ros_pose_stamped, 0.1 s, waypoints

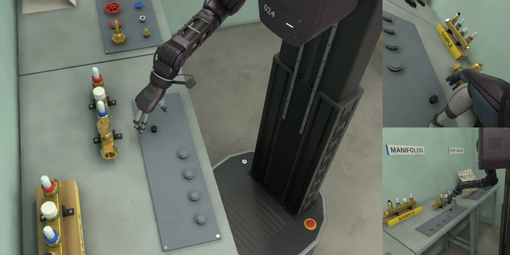R 348 -203 55, 0 0 -100, 99 12 0, 81, tips 12 -10 103, 20 89 104, 5 86 105, -8 34 56, -18 33 50. Base. Camera 786 499 1123, -38 -46 -80, -77 63 0
pose: {position: {x: 0.3476, y: -0.2032, z: 0.0552}, orientation: {x: 0.663, y: 0.748, z: 0.002, w: 0.001}}
gripper: {position: 0.0806}
thumb: {thumb_x: 0.0124, thumb_y: -0.0101, thumb_z: 0.1033}
index: {index_x: 0.0198, index_y: 0.0890, index_z: 0.1043}
middle: {middle_x: 0.0052, middle_y: 0.0863, middle_z: 0.1052}
ring: {ring_x: -0.0079, ring_y: 0.0339, ring_z: 0.0559}
little: {little_x: -0.0180, little_y: 0.0331, little_z: 0.0502}
base: {forward: 0.0000, left: 0.0000, turn_left: 0.000}

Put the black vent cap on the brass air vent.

pose: {position: {x: 0.3476, y: -0.2036, z: 0.0552}, orientation: {x: 0.664, y: 0.748, z: 0.002, w: 0.001}}
thumb: {thumb_x: 0.0123, thumb_y: -0.0101, thumb_z: 0.1032}
index: {index_x: 0.0193, index_y: 0.0889, index_z: 0.1044}
middle: {middle_x: 0.0050, middle_y: 0.0899, middle_z: 0.1050}
little: {little_x: -0.0179, little_y: 0.0331, little_z: 0.0497}
base: {forward: -0.0002, left: 0.0004, turn_left: 0.000}
